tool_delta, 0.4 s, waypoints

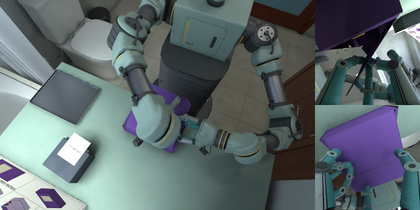R 37 583 213, 8 90 43, -28 -39 88, 138, tips 0 -77 147, 66 39 147, -67 38 146. L 86 615 199, -85 32 43, -41 11 -90, 3, tips 0 9 142, 12 -7 144, -6 1 141. Base. Camera 745, 4 92 40, 100 -4 0

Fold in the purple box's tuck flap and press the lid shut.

R497501524496494500501t500500500i500500500m500500500 L502501501500501499512t500483489i471516477m523509482 B500500500
